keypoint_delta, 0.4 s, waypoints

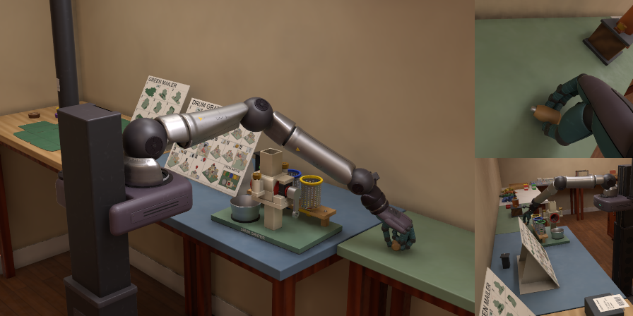R 469 860 1729, 5 98 17, 95 0 -31, 21, tips 15 27 124, 24 62 126, 7 63 125, -9 40 60, -21 40 54. Base. Camera 1759, 0 32 95, 100 0 0

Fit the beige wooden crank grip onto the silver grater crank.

R493475502499501491473503503t502517495i498489497m499493497r499501498l501501498 B500501500
